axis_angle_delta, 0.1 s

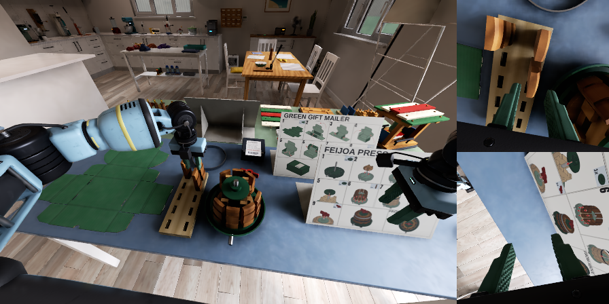R 419 -375 220, 0 -1 -100, 98 -22 0, 48. L 555 188 162, 0 -1 -100, -1 -100 1, 32. Base. Camera 184 10 587, 73 9 -67, 12 -99 0

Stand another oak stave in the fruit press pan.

right position: 0.0 0.0 0.0
left position: 0.0 0.0 -1.1; rotation: 0.00 0.00 1.00 0.5
